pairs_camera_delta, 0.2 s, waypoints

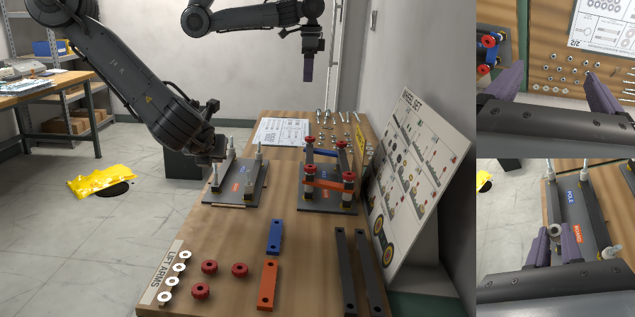R -60 -7 945, 14 23 96, 99 6 -16, 20. L 229 -273 1227, 1 92 38, 19 -38 91, 94. Base. Camera 1267, -1 -92 -38

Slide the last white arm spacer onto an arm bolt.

R: position x=+0 y=+5 z=+2 grip=-10 | L: position x=+0 y=+0 z=+0 | base forward=+0 left=+0 turn_left=+0.0
